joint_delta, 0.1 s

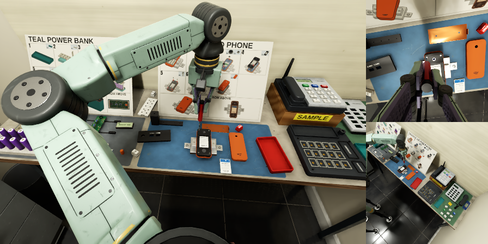R joints -53 107 74 106 70 100 133, 679 -26 947, 0 1 -100, -18 -98 -1, 13. Torso joints 587. Base. Head 4 45. Camera 237 5 1318, 70 5 -71, 6 -100 0

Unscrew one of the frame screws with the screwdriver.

R501498503502503497497487 B500500500 E499500
